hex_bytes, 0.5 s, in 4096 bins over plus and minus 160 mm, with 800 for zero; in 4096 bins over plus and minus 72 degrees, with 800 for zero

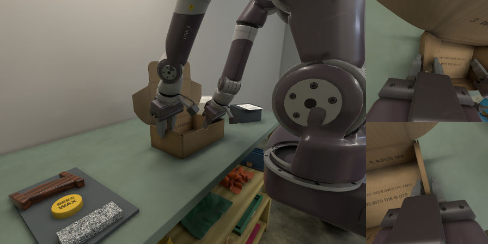R 99 256 751, -26 84 48, 73 -16 67, 26. L -63 208 586, -14 91 38, 72 -17 68, 30. Base. Camera 285, -1 30 96, 100 2 0

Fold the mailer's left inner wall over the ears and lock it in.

7FB8077FA800800800B837817A08D29158D381CCF7800800800
